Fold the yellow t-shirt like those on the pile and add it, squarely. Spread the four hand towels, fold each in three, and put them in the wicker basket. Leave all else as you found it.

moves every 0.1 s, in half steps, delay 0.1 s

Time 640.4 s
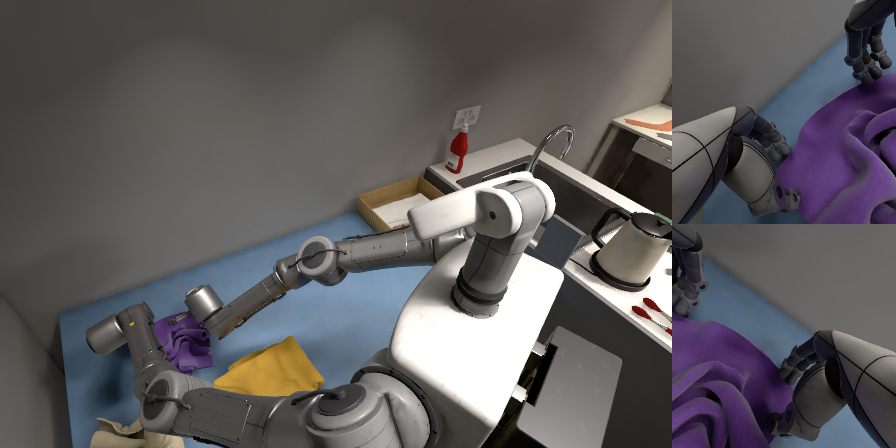C541 R411767436498600503454496589046t514520634i525582636m507582635r489582631e506679416 L372767413499600503538504408045t514480634i525419635m507418636r488418632e442688332

Re499506494
hold
hold
hold
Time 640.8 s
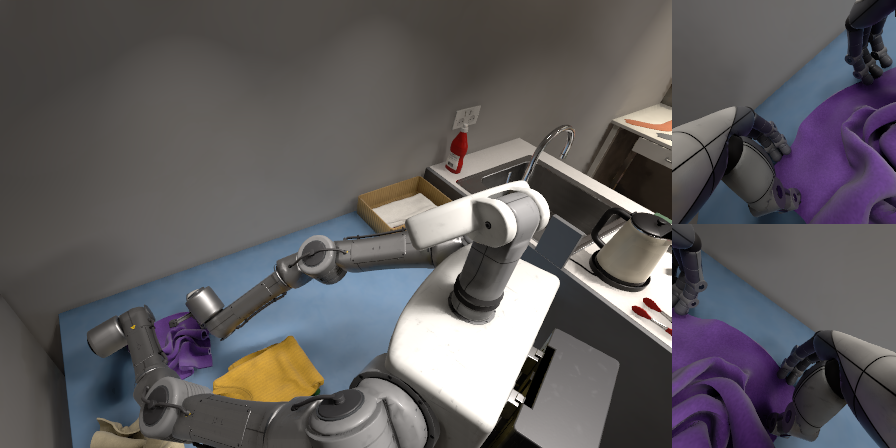C541 R411768436498600503454496589046t514520634i525582636m507582635r489582631e506680418 L372768413499600503538503407045t514480634i525419635m507418636r488418632e442691331

R506498501
R506500501 L506500499
L508502499
R508500499 L508502499
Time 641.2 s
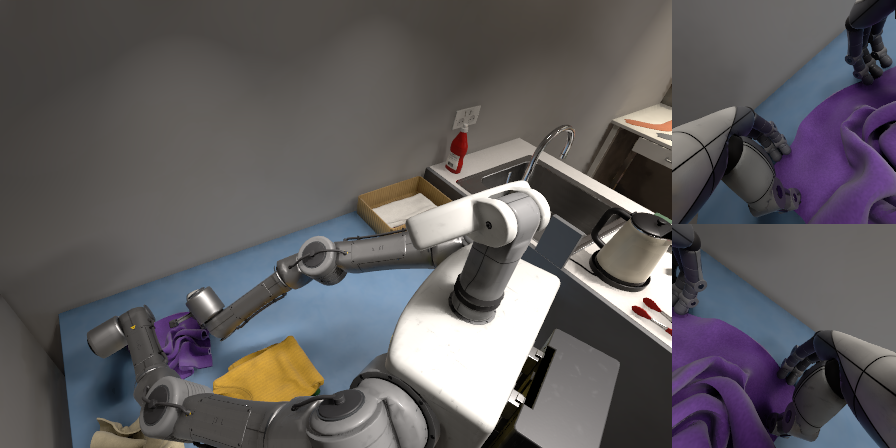C541 R411768436498600503454496589046t513519634i525582636m507582635r489582631e506680418 L371769413499600503538503407045t514480634i525419635m507418636r488418632e442691332

Rt500501500 L508504499
L506506499t500501500
Rt500502500i500498500m500498500r500498500 Lt500498500i500502500m500502500r500502500
R506502499t500506499i500496499r500495500 L507504495t500493499r500505500
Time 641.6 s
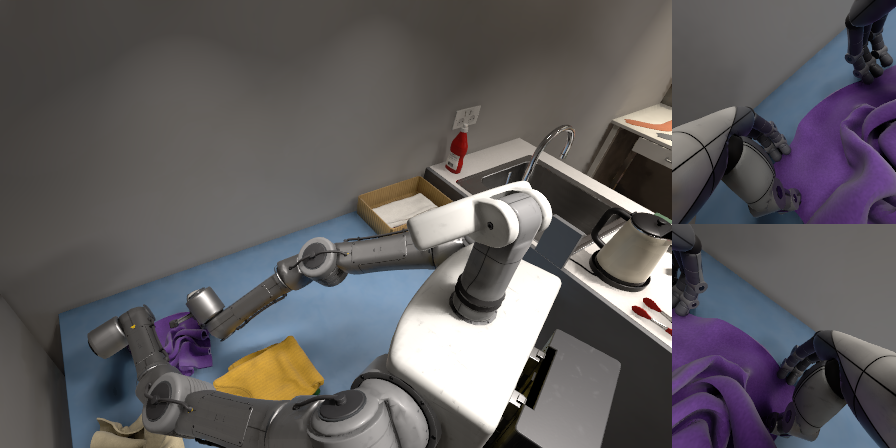C541 R411768436498600503454496589045t514520634i525582636m507582635r489582631e506680417 L372769413499600503538503407046t513480634i525419635m507419635r488418632e442690334

Rt501514498i499492499m499496499r500494500 Lt501485498i499507499m500504499r500506500
Rt501519496i499490498m499495498r500495500 Lt502477495i499511498m500506498
Rt501521495i499489498m500493498r500496500 L508502497t502476494i499513497m500508498r500503500
R506500499t500513496i500491498m500494499r500496500 Lt501484496m500507499r500504500
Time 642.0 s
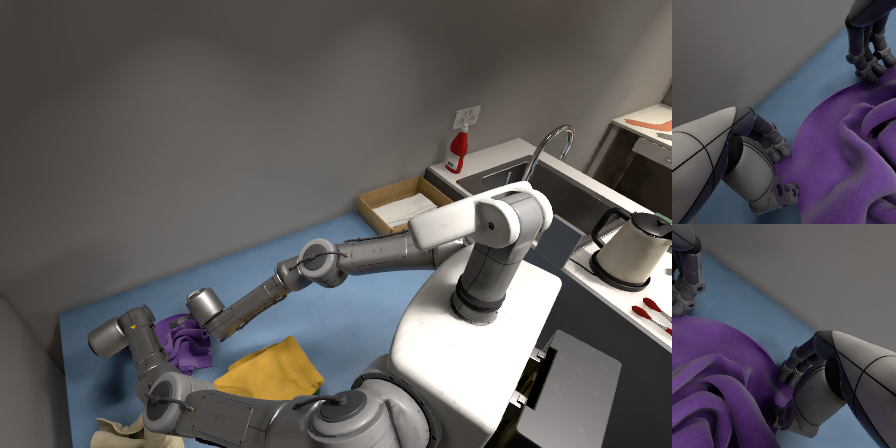C541 R411769436498600503454496589028t516532632i524574635m506578634r489576631e506681417 L372769413499600503538503407029t516469632i524425634m507423635r488423631e442690333

R508498499t499502500i500497500m500496500r500496500 L507500495t499497500i500504500r500505500
R508498497t498495503m500498501r500496500 L507500495t498506503i500499502m500502501r500506500
R508498499t498492503i500502501r500496500 Lt497509504i501498502r500505500
R508500499t498493502i501502501m500500501r500496500 L506502497t498508503r500504500
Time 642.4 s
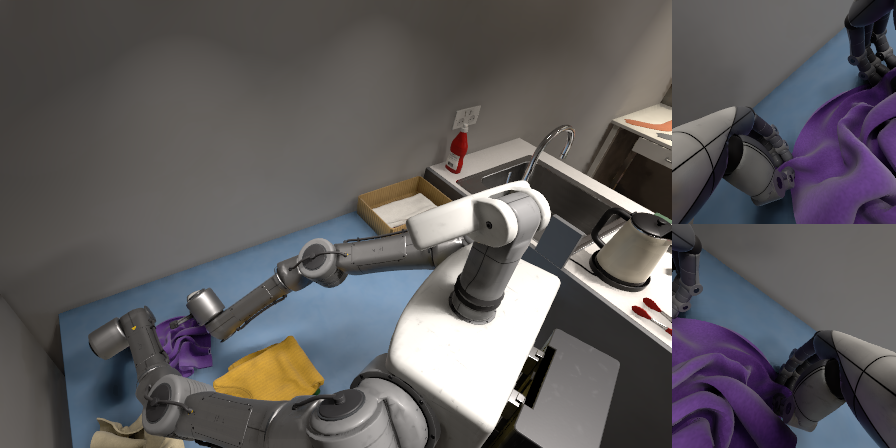C541 R411769436498600503454496589014t517540631i524568634m506572634r489571631e506681417 L372770413499600504538504407011t517458631i524433634m507429634r488430632e442691332

Rt498494502m500499501r500497500 L506504497t498506502i501498501m500501501r500503500
R506504501t499495502i501502501 Lt498506502
Rt499495502m500500501 Li500498501r500502500
Rr500499500
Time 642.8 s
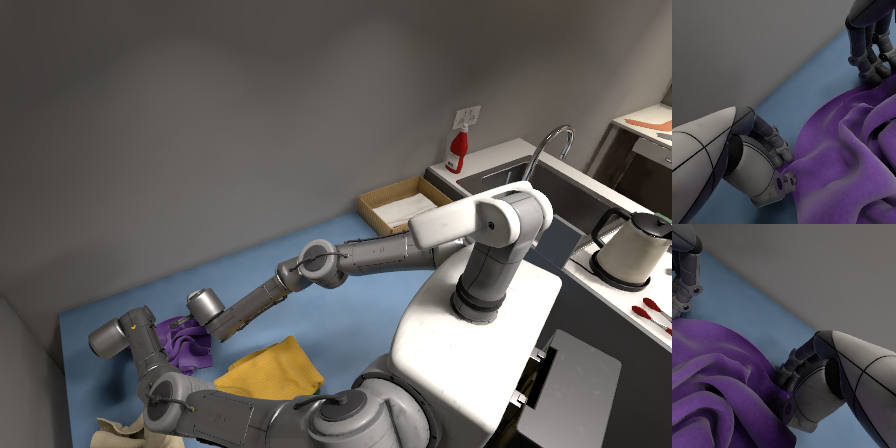C541 R411769436498600503454496589018t516536632i525569634m506571635r489567631e506681416 L372769413499600504538504407014t517461632i525432634m506430635r488433632e443690333

Lt499505501
R508504499t499494501i500502501m500501500r500502500 Lt498507501i500497500m500499500r500497500
Rt498491501i500505501m500503500r500507500 L507504493t498510502i500495501m500496501r500492500
Rt498490502i500506501m500504501r500509500 Lt498512502i500493501m500494501r500490500
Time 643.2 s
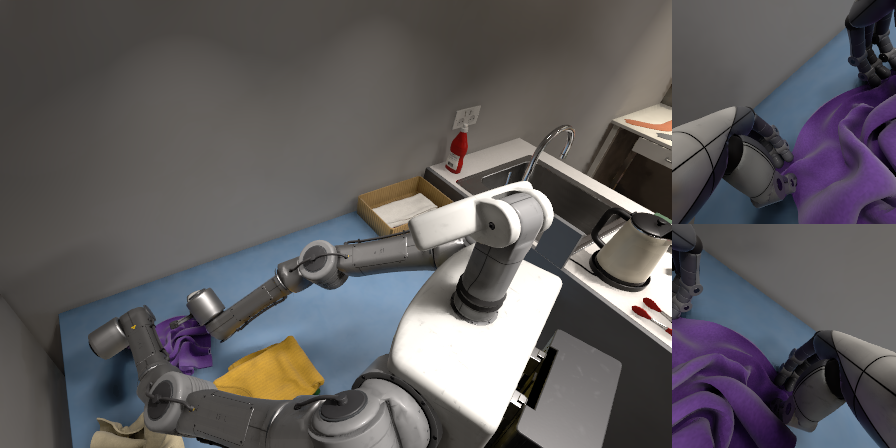C541 R411769436498600503454496589019t516536633i525570635m506572635r489568631e506681416 L372769413499600504538504407017t516463632i524431635m506430635r488433631e443690334

Rt498490502m500504501 Lt498512502
R508502497t498490502i500505501m500503501 Lt498512501i501495500m500495500
Rt498489501i500504500m500503500 Lt498511501i501496500
Rt498489501 Lt498511501
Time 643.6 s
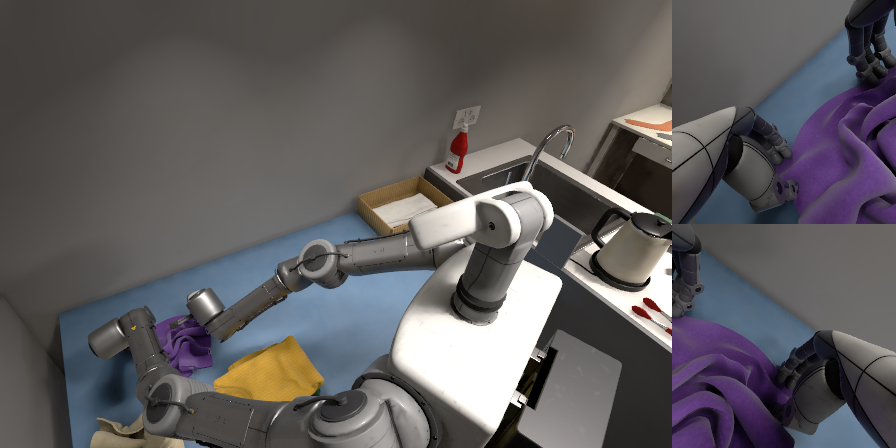C541 R411769435498600503454496589029t515530634i525575636m506575636r489576631e506681416 L372769413499600504538504407029t515470633i525425635m506424635r488424632e442691333

Rt499493501i501500500m500501500 Lt499504501i500502500m500502500r500502500
Rt500504500i500496500m500498500r500496500 L507504495t500497500m500501500r500505500
Rt501514497i499490498m500495499r500494500 Lt501486497i499509498m500504499
Rt502523494i499486497m500492498 Lt502477493i499513496m500506498
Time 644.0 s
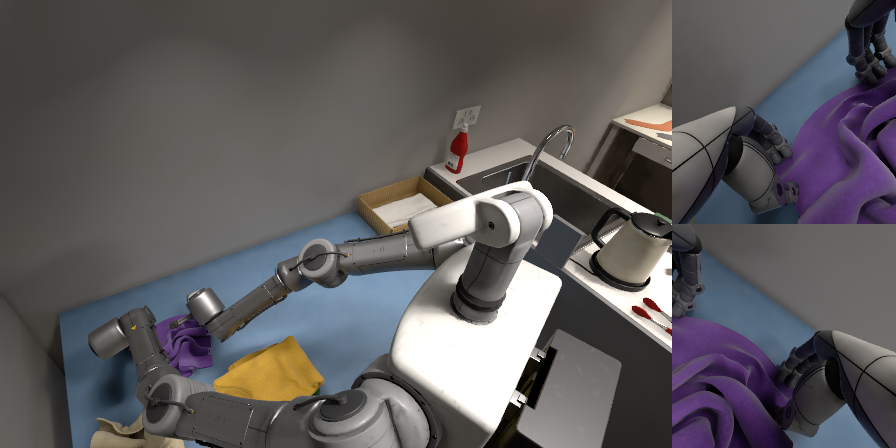C541 R411769435498600503454496589030t515528634i525574635m506576635r489574631e506681417 L372769413499600503538503407030t515471633i525426635m507425635r488427632e442691332

Rt502524492i499487496m500493498 L506504497t502477493i499513496m500507498
R508502499t501516495i499491498m500494499r500497500 L506502497t500485495m500506499r500502500
Rt499507498i499495499r500497500 L507500495t499493498i499506499r500503500
Rt499502500i500497500m500499500r500497500 L507502495t499495499m500503501r500503500
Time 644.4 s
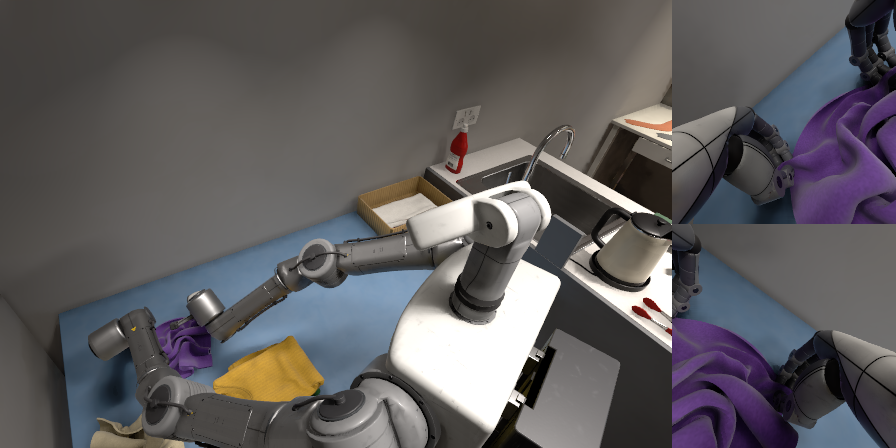C541 R411769435498600503454496589005t518546630i524565633m506568633r489569631e506681417 L372770413499600503538504407004t518453629i524435632m507431633r489430631e442691332

R508502499t499500501i500497500m500499501r500497500 Lt499493498i499507499m500503500r500503500
Rt499498501i500498500r500497500 Lt499494499m500503500r500503500
Rt498496502i500499500r500497500 L507504495t499496499i500506499r500503500
R508504497t498495502i500500501r500497500 Lt499500501i500504500r500503500
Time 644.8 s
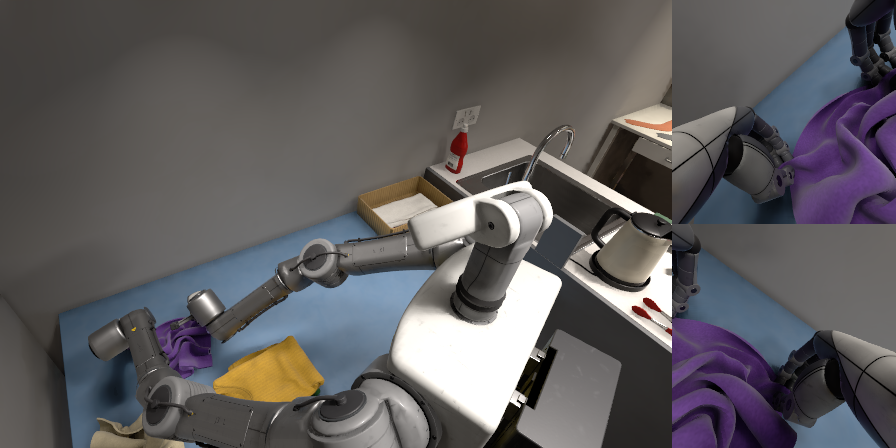C541 R412769435498600504454496589006t518544631i524565634m506567634r489565631e506681417 L372770412499600504538504407003t518453630i524435634m507433634r489434631e442691332

Rt499499501i500499500m500499500 L507504495t499499500m500502500
Rt499500500i500498500 Lt499499500r500502500
R508504497t500505499i500495499m500497500r500499500 L507504495t500494498i499507498m500504500r500502500
Rt500512496i499491497m500495499 Lt500487495i499511497m500506499
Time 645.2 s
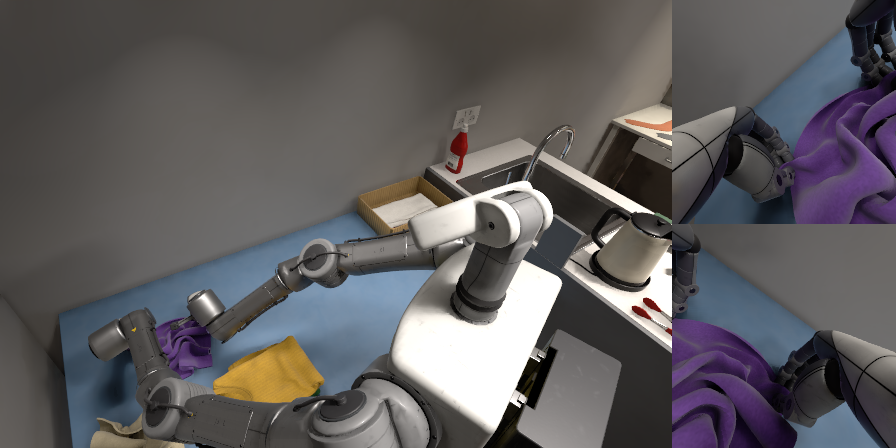C541 R412769435498600504454496589006t518543632i524564635m506567634r489563632e506681417 L372769412499600504538504408003t518454631i524436634m507434634r489437632e442692331

R508504497t501517493i499489496m500494498r500499500 L507506493t501485494i499512496m500506498
Rt501518493i498488496m500493498r500498500 L509506493t501485494m500506498r500501500
R507504495t501518493 Lt501484494i498512496m499506498r500502500
Rt501518492 L507506493t501484493i498513495
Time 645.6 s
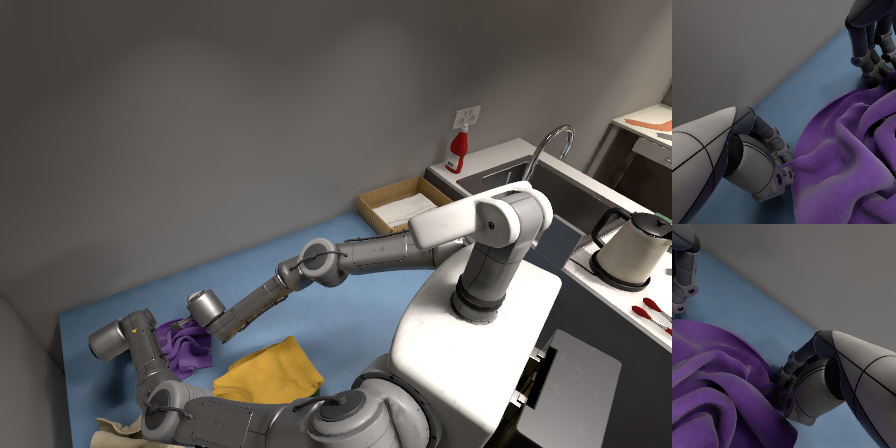C541 R412769435498600504454496589003t518545632i524563635m507565634r489563632e506681417 L372769412499600504538504408001t518453631i525436635m507435634r489438632e442692330

Rt501518492i499486495m499493498r500497499 Lt501484493m499507498
R508504497t501519492 Lt501484493r500501500
Rt501519492 Lt501484493
Rt502519492i498486495 L507508493t501484493i499514495m500507497r500501500
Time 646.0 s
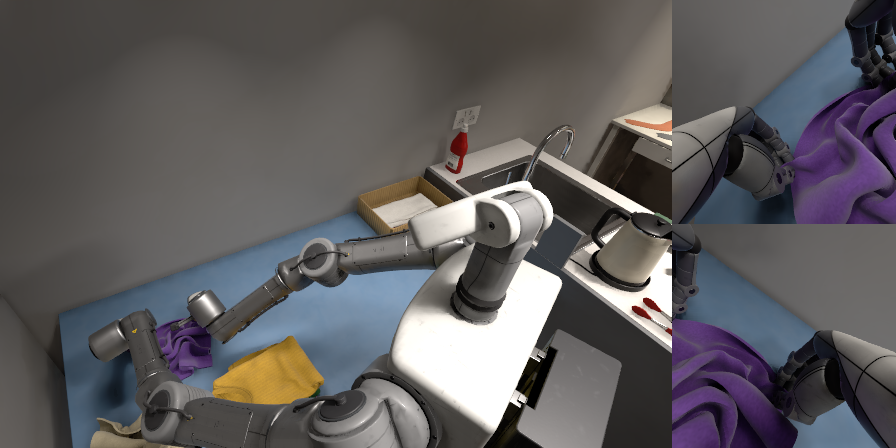C541 R412769434498600504454495589002t518545632i525563635m506564635r489561632e506681417 L372769412499600504538504407001t518453631i524436635m506436635r489440632e442692330

Rt502519492 Lt501484493
R508502497t502519492 L507506495t501484493i498514495
Rt502519491m500492497r500498500 Lt501483493
Rt502520491 L505506495t501483493
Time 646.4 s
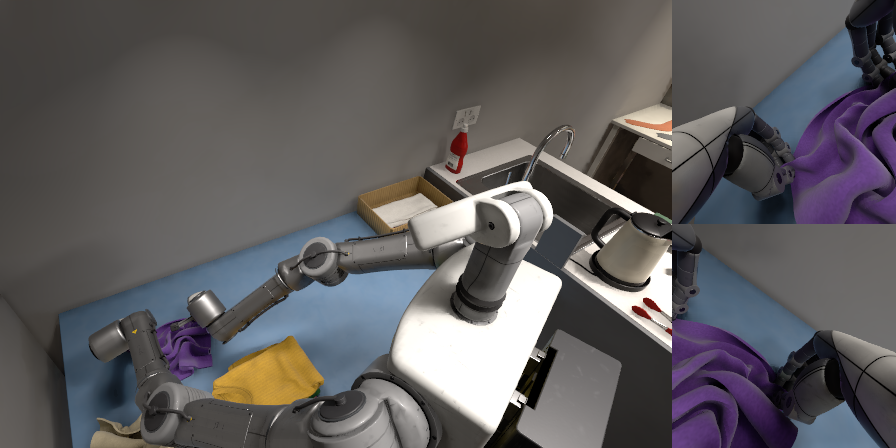C541 R412769434498600504454496589002t518545632i525563635m506564635r489561632e506680418 L373769412499600504538504408001t518453631i525437635m506436634r489440632e442692329

Rt502520491 Lt501483493
R506504499t502520491 Lt501483493i498514495m500508498r500501500
Rt502520491r500498499 Lt501483493
Rt502520491 Lt501483492m500508497
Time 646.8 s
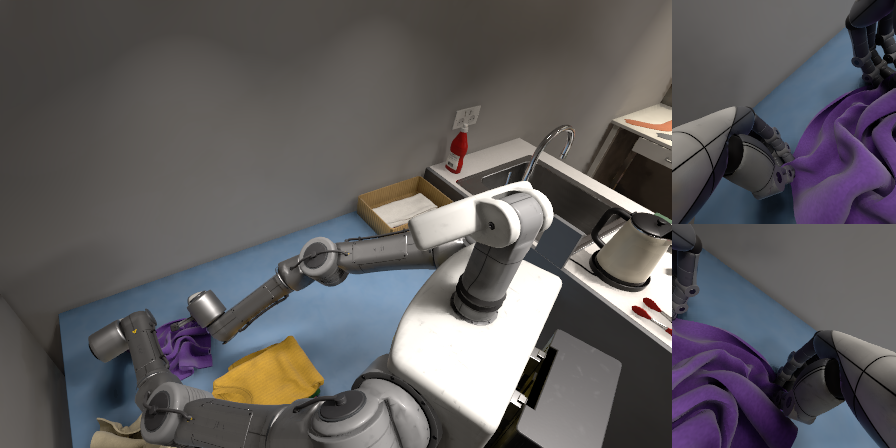C541 R412769434498600504454496589002t518545632i525563635m506564635r489560632e506681418 L373769412499600504538504407000t518453632i525436635m506436635r489441632e442692330

R506502499t502520491 L505506495t501482492i498515495m500508497r500501500
R506494499t502520491e500498490 L505498495t501482492e503492508
R506478499t502520491e500482488 L505482495t501482492i498515494e504476510
R506458501t502520491i498485494e499464494 L505462495t501481492i498516494m500509497r500501500e503460508
R508442501t502520491e498452502 L508442497t502481492e498452502
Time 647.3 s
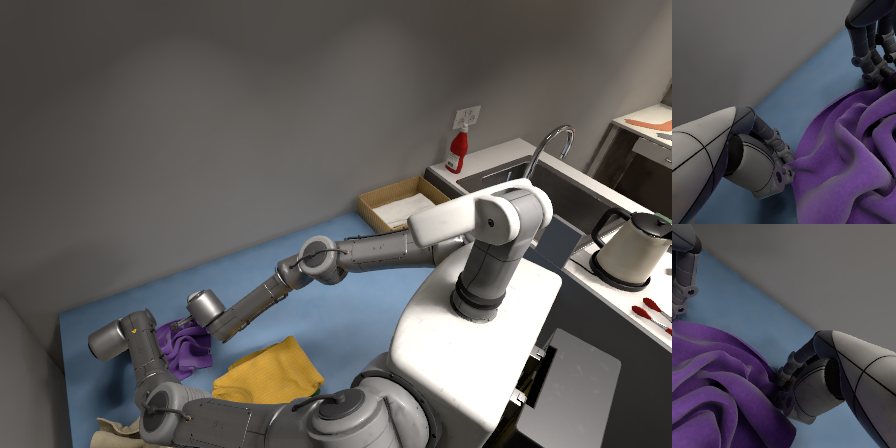C541 R412768434498600503454496589002t518545632i525563635m506563635r489560632e506679418 L372768411499600504538504408000t518453632i525437635m506437635r489442632e442691329

R510442500t502520491e500454500 L508440497t502481491e499452504
R508446499t502520491e499460492 L508446499t502480491i497516494r500501500e502452510
R506454499t502520491e499464484 L506454499t502480491m499509496e502452516
R504466501t502520491e500472472 L504464499t502480491e506450523
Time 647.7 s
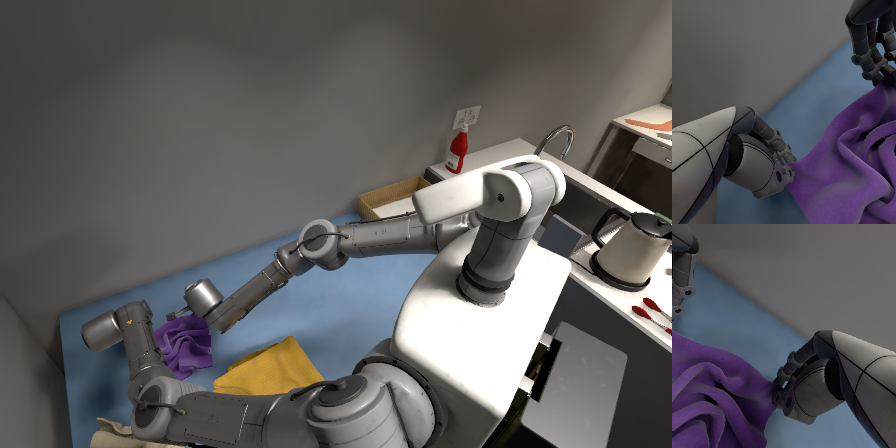C541 R412757434498600503454496589002t518545632i525563635m506563635r489560632e506668421 L373757411499600503538504408000t518453632i526437636m507437636r489443632e442682327

R506482501t502520491e499490470 Lt502480491r500501500e504464528
R506492499t502520491 Lt502480491
Rt502520491 Lt502480491
Rt502520491 Lt502480491
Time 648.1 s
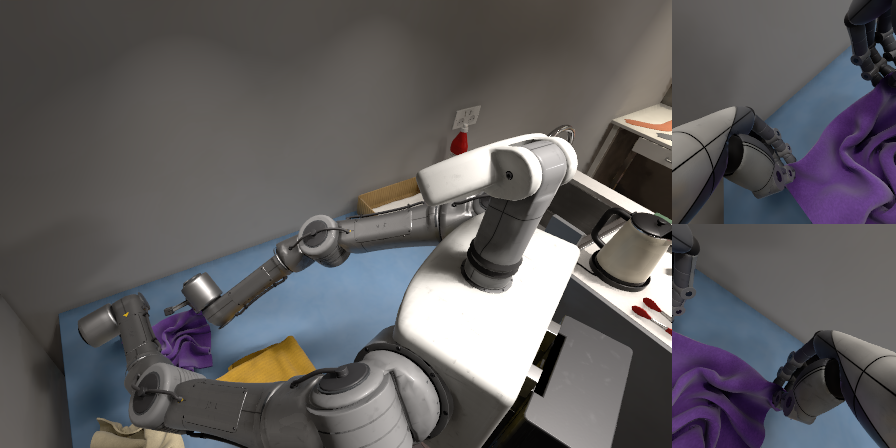C541 R412752434498600503454496589002t518545632i525563635m506563635r489560632e507663418 L373754411499600503538503407000t518453632i526438636m506438636r489444632e442675329

Rt502520491 Lt502480491
Rt502520491 Lt502480491
R508488499t502520491 L506486497500498500500t502480491
R508470499500498500500t502520491 L505468495500496500500t502479491
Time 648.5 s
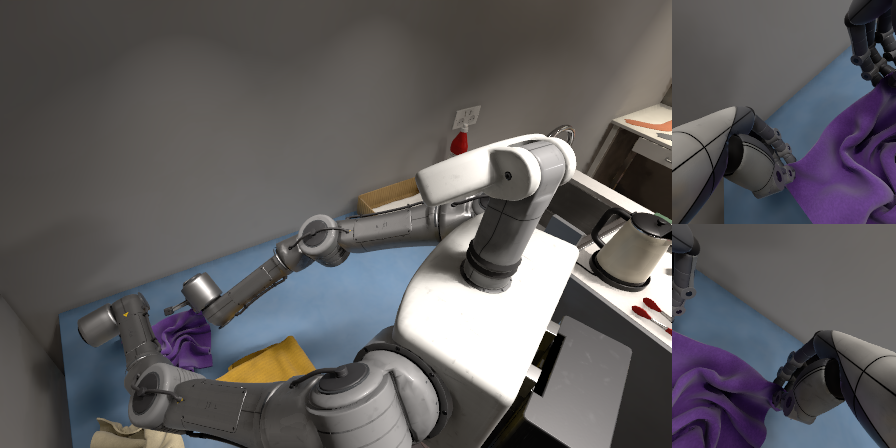C541 R412752434498600503454496589002t518545632i525563635m506563635r489560632e507663418 L372753411499600503538503407000t518453632i526438636m506438636r489444632e442675329

R506450501500494500500t502520491 L507448491500494500500t502479491
R504432501500490500500t502520491 L506430487500492502500t502479491
R504424501498488498500t502520491e498442553 L506422485500490500500t502479490i497517493m500509496
R502420502498488498500t502520491e501440546 L503418483500490500500t502479490
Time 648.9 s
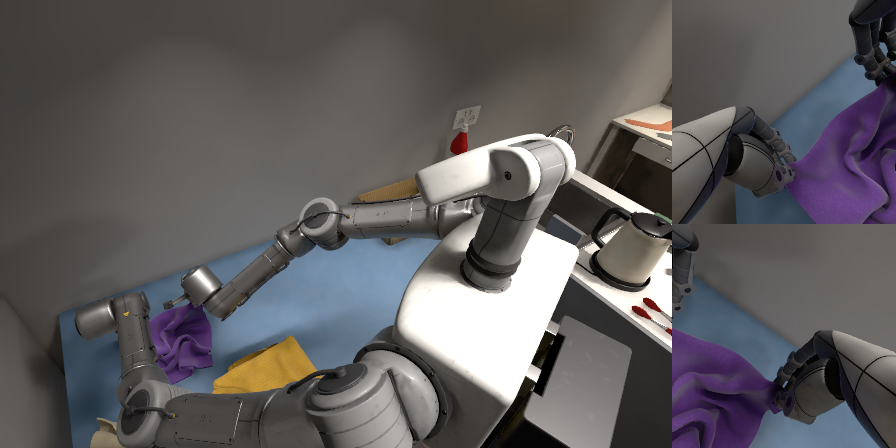C541 R412744434498600504450496587002t518545632i525563635m506563635r489560632e507656428 L372744410498600503542504409000t518453633i526437636m506438636r489444632e440676320

R502420502498486498500t502520491e500442540 L503418483500488500500t502479490
R502420502500486498500t502520491e504444536 L503420483500488500500t502479490
R500420502500486500500t502520491e501446530 L505420481500488498500t502479491
R500422500498486500500t502520491e504448528 L507422479500486498500t502479491
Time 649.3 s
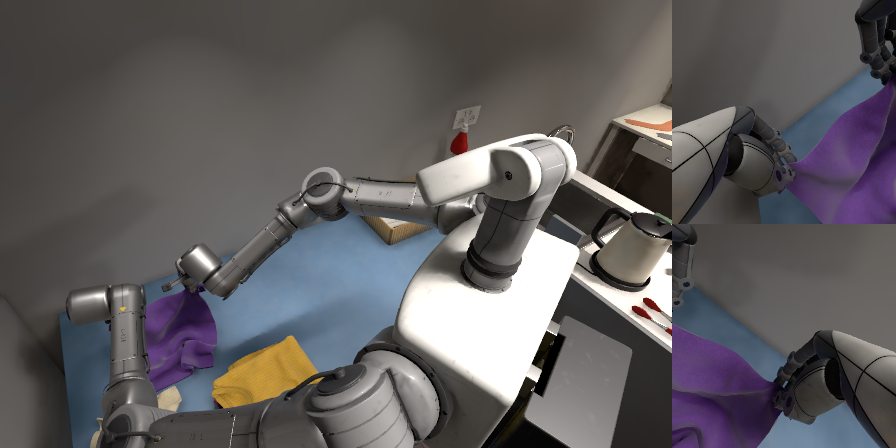C541 R412727434498600503442496582002t518545632i525563635m506563635r489560632e507643439 L372727406498600503549504413000t518453633i526438636m506438636r489444632e437674311

R498422498498486498500t502520491e505448521 L509422478500484500500t502479491
R496422499500486498500t502520491 L510422476500484500500t502479490m500510496r500501500
R493422497500486500500t502520491 L510422474500484500500t502479490
R491422495500484500500t502520491 L510422472500482498500t502479490
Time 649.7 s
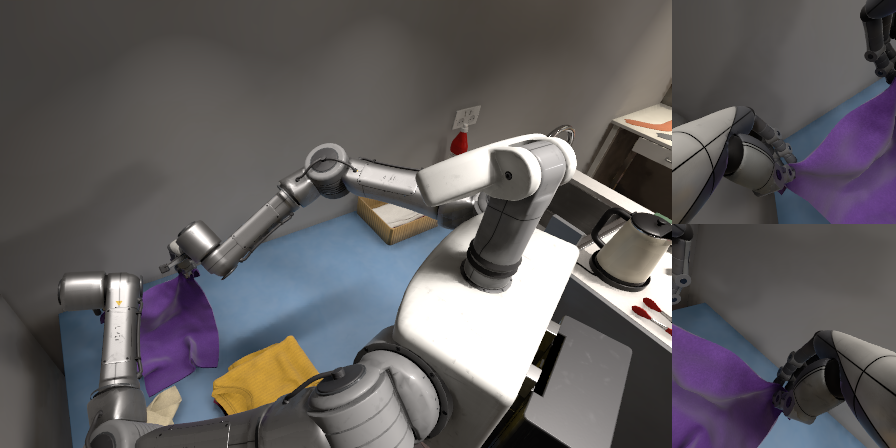C541 R411712434498600503434496575002t518545632i525563635m506563635r489560632e508631445 L374711402497600503559504419000t518453633i526438636m506437636r489444632e435671303

R491422495500484500500t502520491e501452506 L512422474500482498500t502479490
R489420494498484500500t502520491e498450502 L512420476500482500500t502479490
R489420496498484500500t502520491 L510420476498482500500t502479490
R491420495500482500500t502520491 L509420478498480498500t502479490
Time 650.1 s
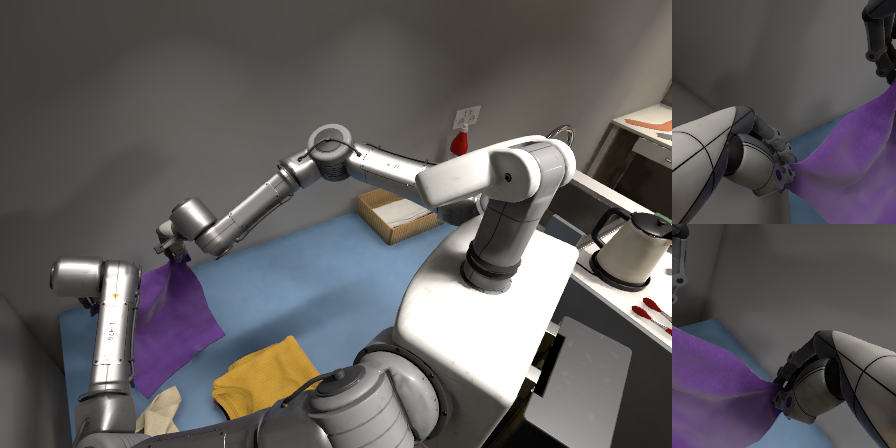C541 R407693433497600502425497566002t518545632i525563635m506563635r489559631e510617448 L375693395497600503570505429000t518453633i527438636m507437636r489445632e432666298

R491422495500480500500t502520491 L509422480498478498500t502479490
R489420496500480500500t502520491 L509420482500478500500t502479490
R489426496500482500500t502520491e501460494 L509424482500480500500t502479490
R493440497500484500500t502520491 L508440487498484498500t502479490
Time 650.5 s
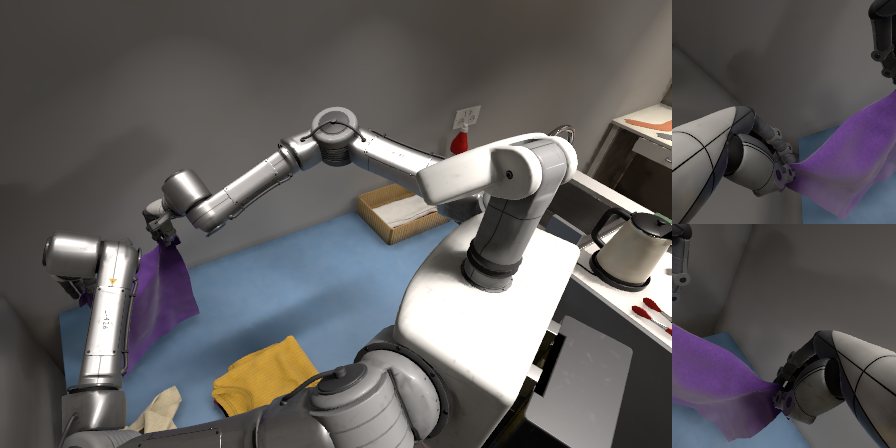C541 R405679432497600502418497557002t518545632i525563635m506563635r489559631e511611449 L376679391497600503580504440000t518453633i527438636m507437636r489445632e430662297

R497458496500488500500t502520491 L507458491498490498500t502479490
R500480498t502520491 Lt502479490
Rt502520491 L502494502500498500500t502479490
Rt502520491 L502498502t502479490
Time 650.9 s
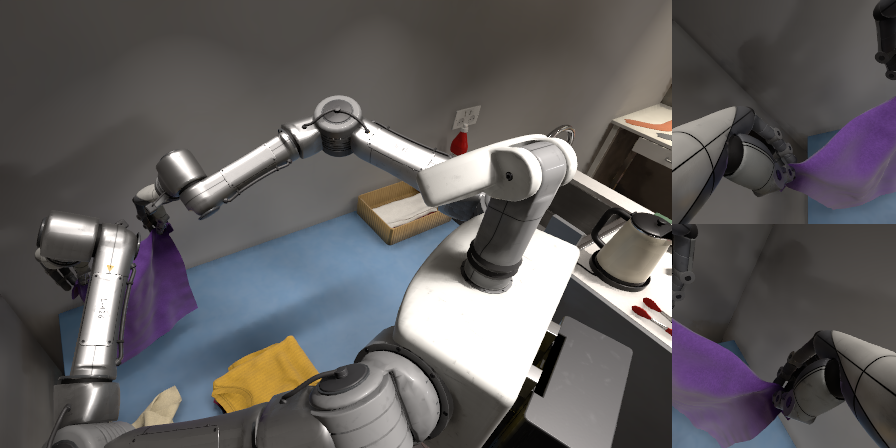C541 R403670431497600502413497549002t518545632i525563635m506563635r489559631e511606448 L377670389497600502584504446000t518453633i527438636m507437636r489445632e428659298

Rt502520491 Lt502479490
Rt502520491 Lt502479490
R506496501t502520491 Lt502479490
Rt502520491 L502498500t502479490
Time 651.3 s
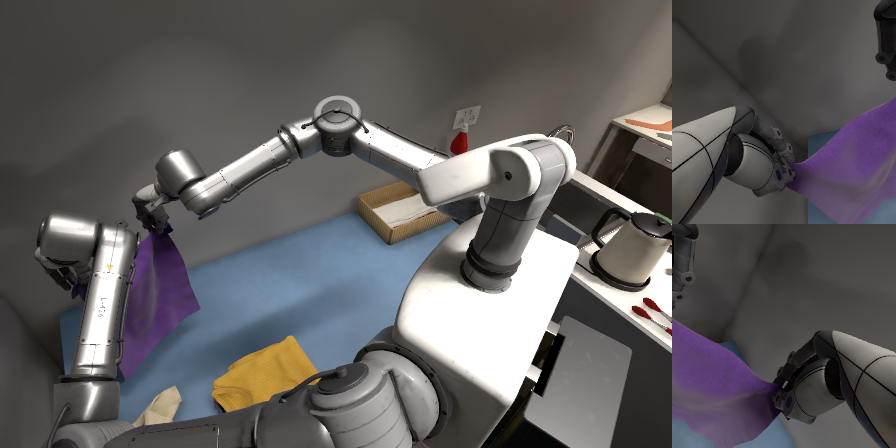C541 R403670431497600502413497550002t518545632i525563635m506563635r489559631e511606448 L377670389497600502584504447000t518453633i527438636m507437636r489445632e428659299

Rt502520491 Lt502479490
Rt502520491 Lt502479490
Rt502520491 L504498501t502479490
R504498499t502520491 Lt502479490
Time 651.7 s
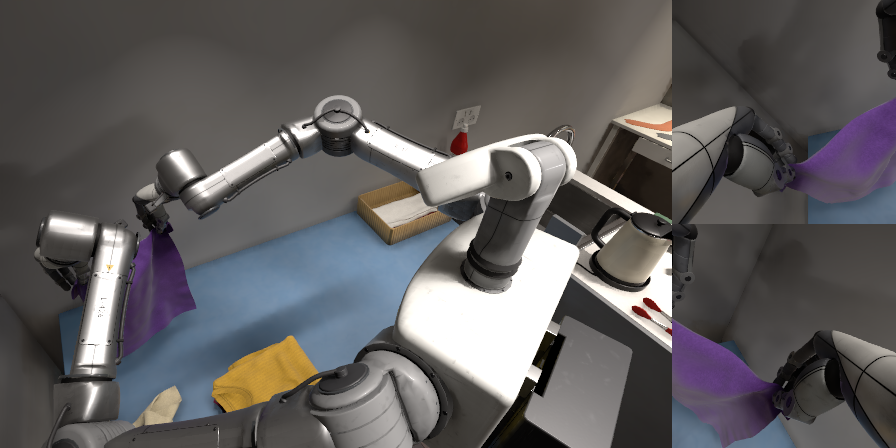C541 R403670431497600502413497550002t518545632i525563635m506563635r489559631e511606449 L377670389497600502584504447000t518453633i527438636m507437636r489445632e428659299

Rt502520491 Lt502479490
Rt502520491 Lt502479490 B500499499
Rt502520491 Lt502479490 B500493494
Rt502520491 Lt502479490 B501483484
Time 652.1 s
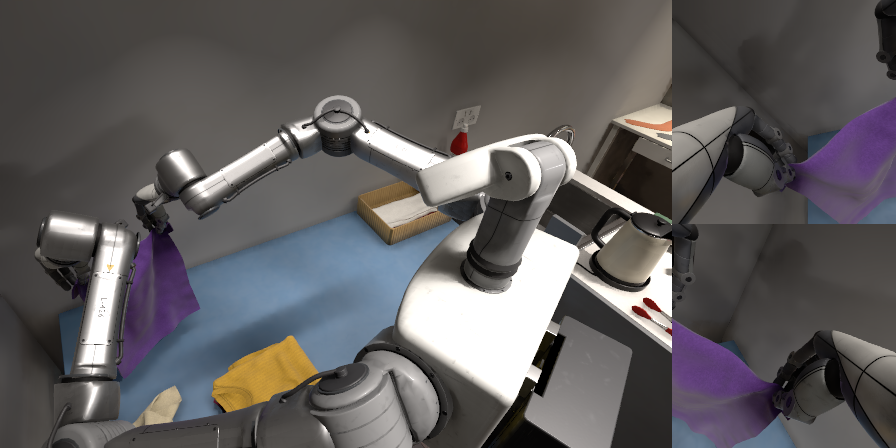C541 R403670431497600502413497550002t518545632i525563635m506563635r489559631e512606449 L377670389497600502584504446000t518453633i527438636m507437636r489445632e428659299

Rt502520491 Lt502479490 B501471473
Rt502520491 Lt502479490 B501460463
Rt502520491 Lt502479490 B500450454
Rt502520491 Lt502479490 B500442447
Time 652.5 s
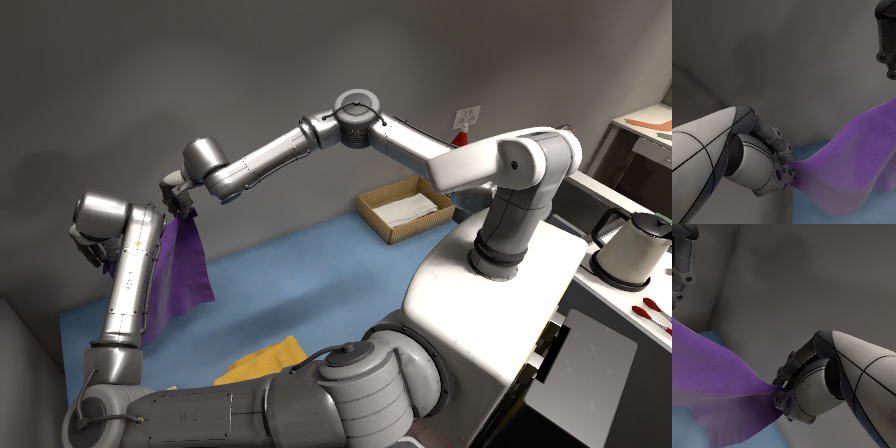C541 R420670457498600502418497557002t518545632i525563635m506563635r489559631e536605468 L391671417498600503579504439000t518453633i527438636m507438636r489445632e436659329

Rt502520491 Lt502479490 B500436441
Rt502520491 Lt502479490 B500433438
Rt502520491 Lt502479490 B500432437
Rt502520491 Lt502479490 B500433437
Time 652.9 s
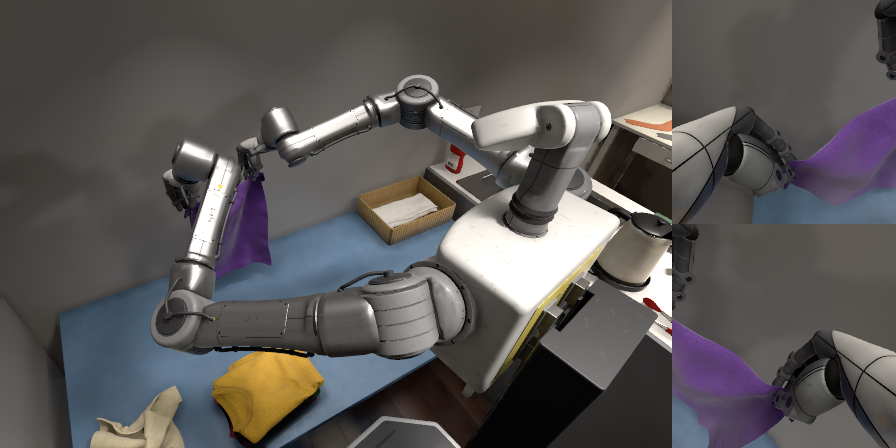C541 R462670502498600502429497570002t518545632i525563635m506563635r489559631e577605493 L426670468498600503568504426000t518453633i526438636m507438636r489445632e455659373

Rt502520491 Lt502479490 B499437440
Rt502520491 Lt502479490 B500443446
Rt502520491 Lt502479490 B500450453
Rt502520491 Lt502479490 B501459462
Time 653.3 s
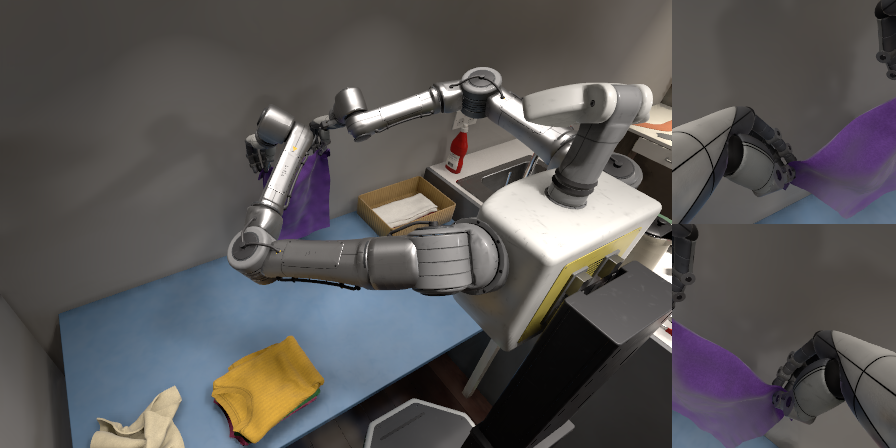C541 R509670538498600503442497581002t518545632i525563635m506563635r489559631e618605509 L468670511498600503554504416000t518453633i526438636m507438636r489445632e478659410

Rt502520491 L495500493500500500500t502479490 B501469472
Rt502520491 Lt502479490 B501482483
Rt502520491 Lt502479490
Rt502520491 L491500493t502479490
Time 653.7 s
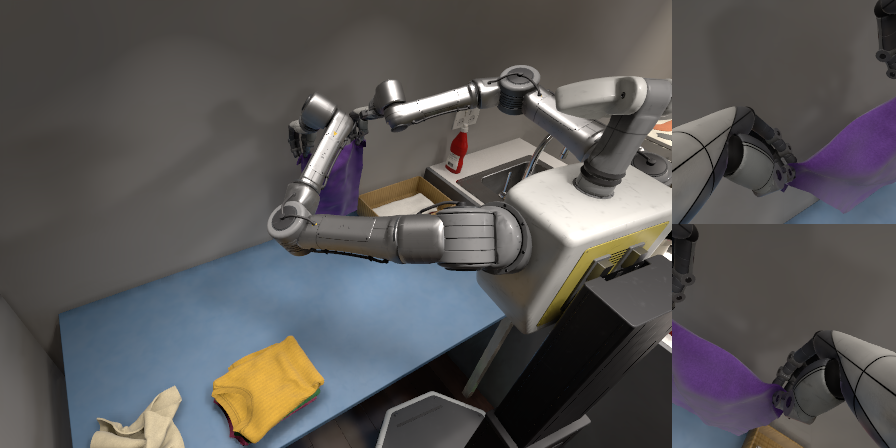C541 R530670550498600503448497585002t518545632i525563635m506563635r489559631e632606513 L487670526498600503548504413000t518453633i526438636m507438636r489445632e488659422

Rt502520491 Lt502479490
Rt502520491 Lt502479490
Rt502520491 Lt502479490
Rt502520491 Lt502479490
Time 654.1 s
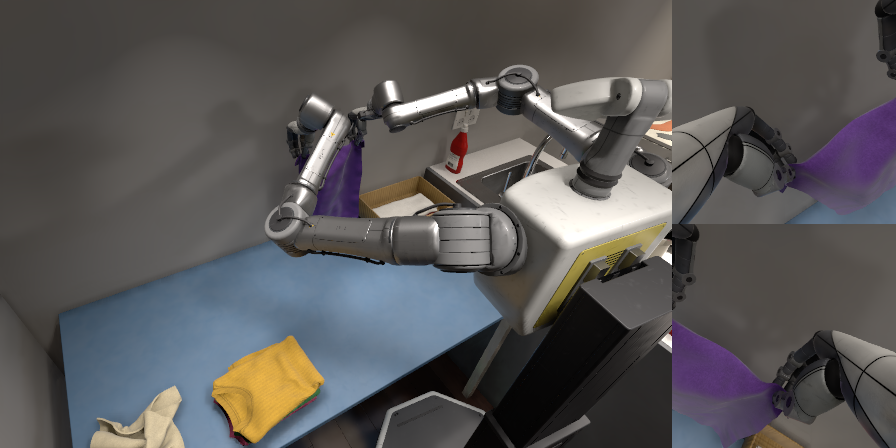C541 R528670549499600503448497585002t518545632i525563635m507563635r489559631e633606513 L485671525499600503548504413000t518453633i526438636m507438636r489445632e488659422

Rt502520491 Lt502479490
Rt502520491 Lt502479490
Rt502520491 Lt502479490
Rt502520491 Lt502479490
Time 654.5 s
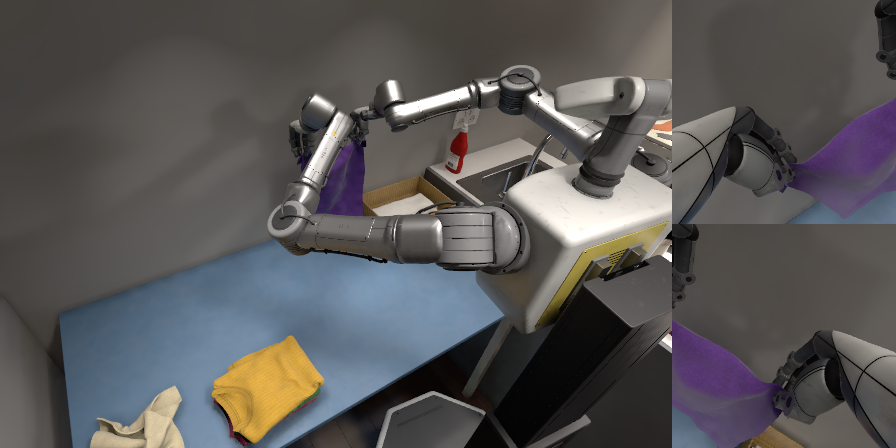C541 R530670550498600503448497585002t518545632i525563635m507563635r489559631e633606513 L487670526498600503548504412000t518453633i526438636m507438636r489445632e488659422

Rt502520491 Lt502479490
Rt502520491 Lt502479490
R506502501t502520491 L504500499t502479490
R501514504500498500500t502520491 L497514494t502479490
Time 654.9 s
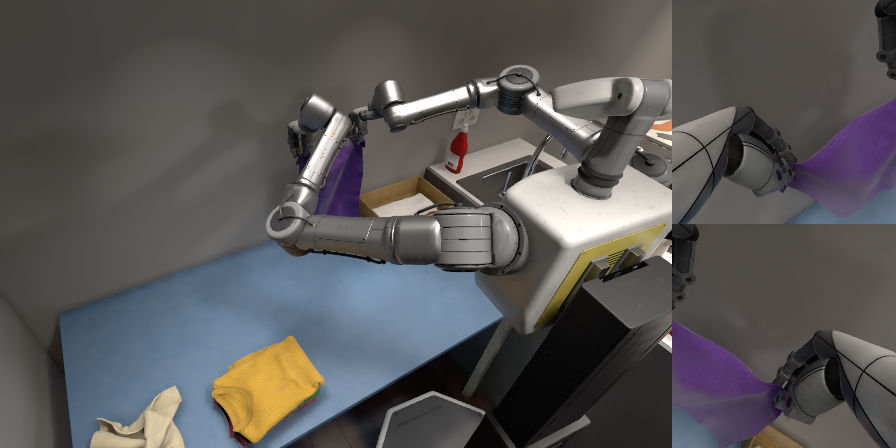C541 R529670550499600503448497585002t518545632i525563635m507563635r489559631e633606513 L486670526498600503548504412000t518453633i526438636m507438636r489445632e488659422

R497530507500494500500t502520491 L492530489500498500500t502479490
R498544502t502520491 L492544487t502479490
R507554493500496502500t502520491 L499552484500498500500t502479490
R521552477t502520491 L515552469t502479490
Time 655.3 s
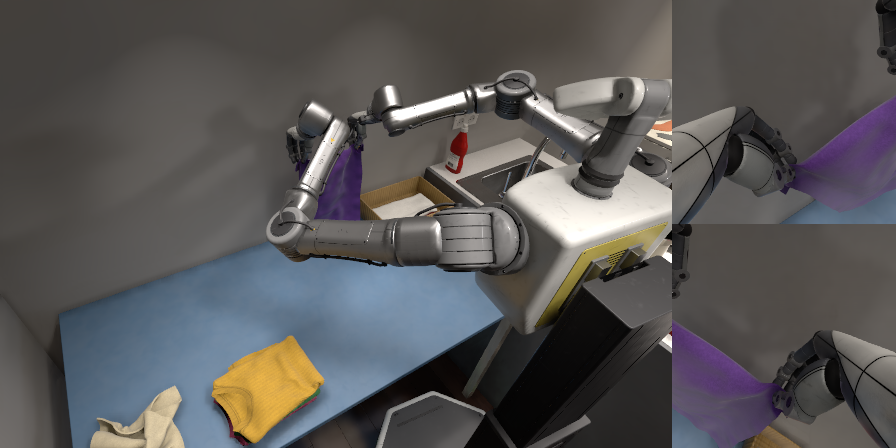C541 R528678551499600503445497584002t518545632i525563635m507563635r489559631e632612513 L484678524498600503549503413000t518453633i526438636m507438636r489445632e488664418

R532546461t502520491e520522511 L530546457t502479490
R535540450t502520491e518518509 L533538450t502479490
R534538448t502520491e520518509 L530536449t502479490
R533536450t502520491 L530536449t502479490
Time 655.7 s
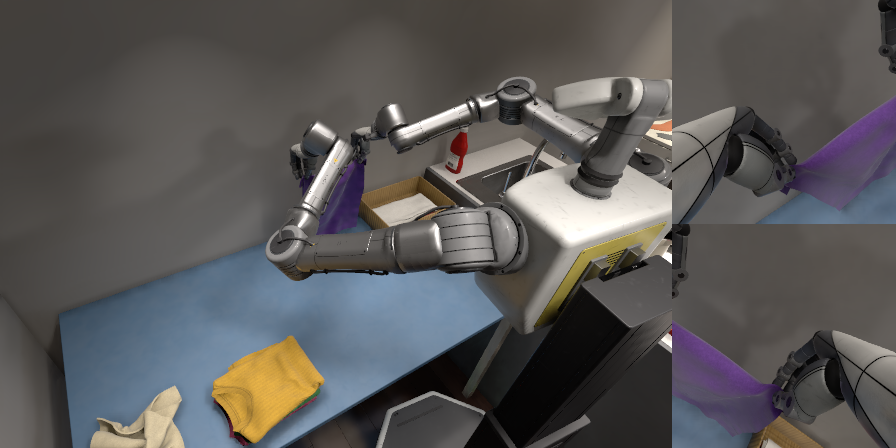C541 R533687544498600503445496583002t518545632i525563635m507563635r489559631e636615516 L489687517498600503549504413000t518453633i526438636m507438636r489445632e488670411

R533536452t502520491 L531538451t502479490
R533540452t502520491 L531538453t502479490
R533540452t502520491 L531538453t502479490
R533540452t502520491e509522505 L533538452t502479490
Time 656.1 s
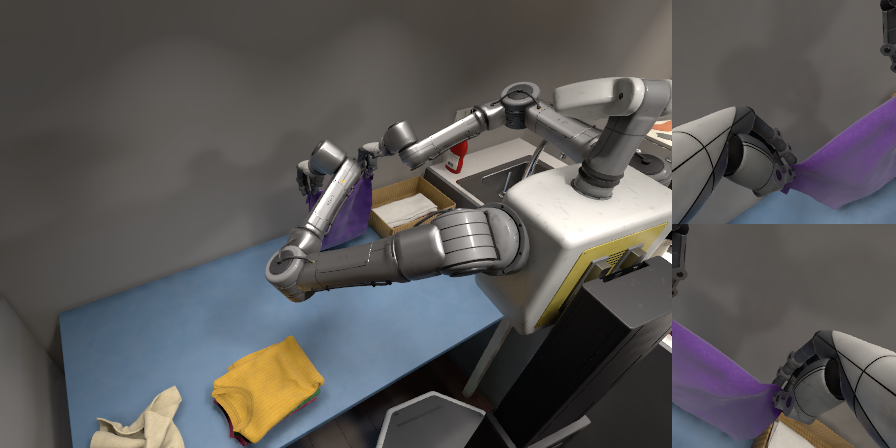C541 R539695534497600503445496583002t518545632i526563635m507563635r489559631e641619518 L495695507498600504550504413000t518453633i526438636m507438636r489445632e489676401

R531538453t502520491 L531540453t502479490e506522461
R531540455t502520491 L529540453t502479490
R531540455t502520491 L529538453t502479490
R533544454t502520491 L531542453t502479490
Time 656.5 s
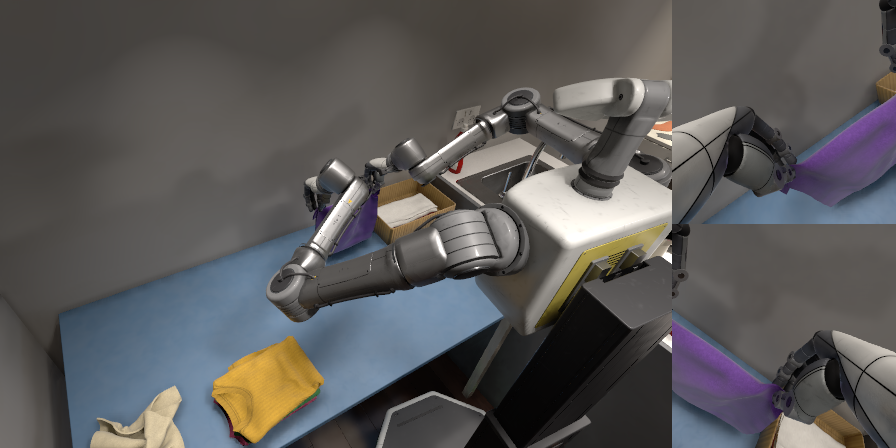C541 R546705523498600503445496583002t518545632i526563635m507563635r489559631e645625519 L501705496498600503550504413000t518453633i526438636m507438636r489445632e491683389

R531542455t502520491 L529542455t502479490
R529542455t502520491 L529542455t502479490
R529542455t502520491 L529542455t502479490
R529542455t502520491e501532496 L529542455t502479490
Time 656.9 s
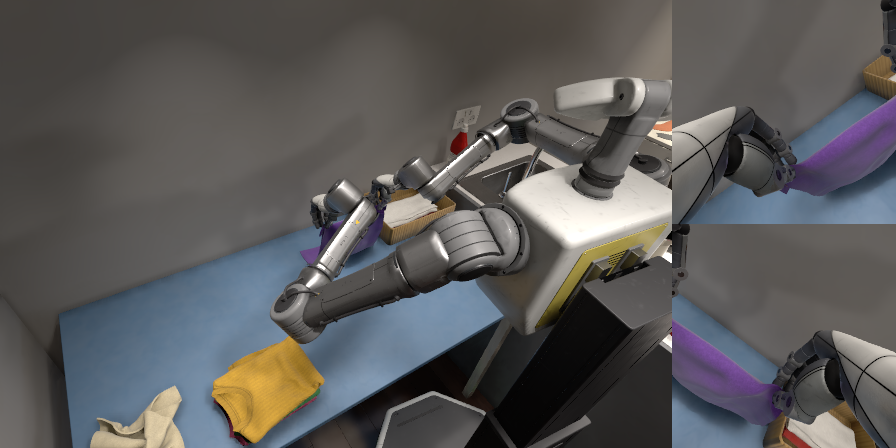C541 R551713515498600503445496583002t518545632i526563635m507563635r489559631e646631519 L507713487498600503549504413000t518453633i527438636m507438636r489445632e494687382

R529544455t502520491e503532495 L529544455t502479490
R529544455t502520491e501536494 L529544455t502479490
R530544457t502520491 L529544455t502479490
R530544457t502520491 L527544455t502479490
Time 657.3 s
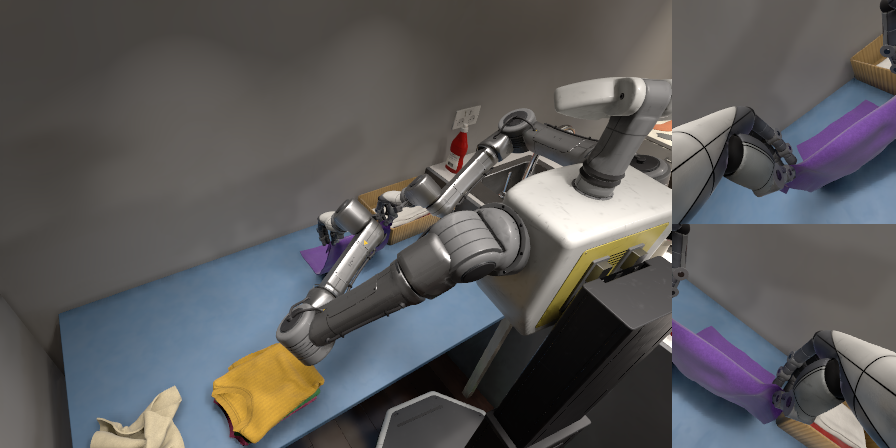C541 R557723504498600503445496583002t518545632i526563635m507563635r489559631e648641517 L513723477498600503549504413000t518453633i526438636m507438636r489445632e499693369

R530544457t502520491 L527542455t502479490
R530544457t502520491e500538490 L527544455t502479490
R529544455t502520491e498536488 L529544455t502479490
R529544455t502520491 L527544455t502479490
